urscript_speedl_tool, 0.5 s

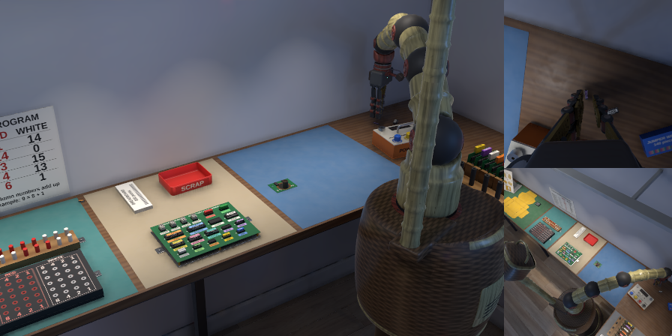R 482 937 2107, -1 100 -1, 65 1 76, 20. Base. Camera 990, -1 49 87, 100 1 0

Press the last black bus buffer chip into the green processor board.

speedl(in_tool([-0.002, -0.002, 0.008, 0.00, 0.00, 0.00]), a=5)
rq_move(217)
set_base([0.000, 0.000, 0.000])
